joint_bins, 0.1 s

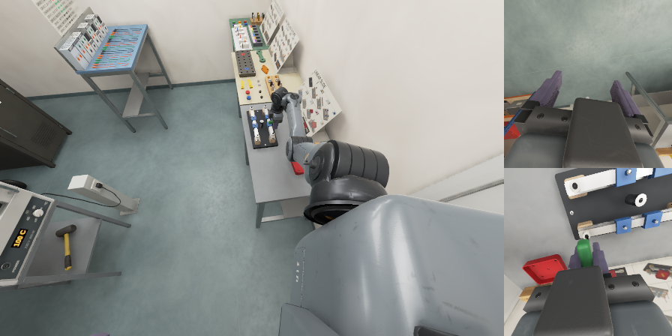R joints 8 38 77 54 -50 -89 -50, 201 -803 1004, 1 -4 -100, 34 -94 4, 20. L joints 29 -2 14 76 -32 -106 20, 579 275 1051, 0 0 -100, 0 -100 0, 94. Torso joints 638. Base. Head -77 60. Camera 175 -65 1755, 11 -49 -87, -98 -22 0

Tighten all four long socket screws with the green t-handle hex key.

128 127 128 130 131 127 132 29 128 128 128 128 128 128 128 255 128 128 128 128 128 128
